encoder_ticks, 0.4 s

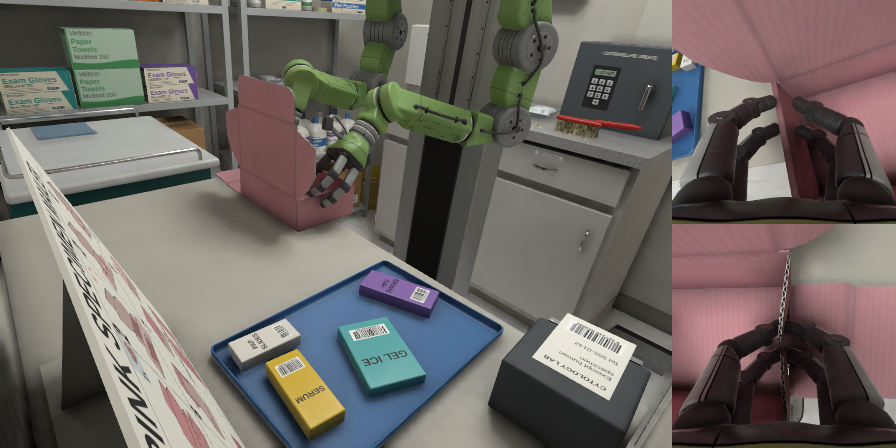R joints -13 -25 37 93 149 97 -108, 479 -110 905, 42 7 -91, 5 -100 -5, 0, tips 19 -7 146, 18 6 144, -18 7 145, -18 -5 145. L joints -24 -22 12 115 137 72 -101, 495 107 948, 76 4 -65, -19 -94 -28, 16, tips 19 16 144, 18 -16 146, -18 -11 146, -18 22 144. Torso joints 807. Base. Camera 968 709 1279, -59 -67 -46, -77 64 5
1896,1768,2469,3109,3742,3149,814,0,19,-7,146,18,6,144,-18,7,145,-18,-5,145,1774,1800,2186,3355,3602,2871,894,16,19,16,144,18,-16,146,-18,-11,146,-18,22,144,807,0,0,2048

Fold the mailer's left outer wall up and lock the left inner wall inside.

1897,1776,2453,3091,3751,3134,822,0,18,16,132,18,-26,124,-18,-26,124,-18,27,124,1771,1790,2170,3351,3598,2775,877,14,18,13,146,18,-16,147,-18,-5,147,-18,27,147,806,0,0,2048
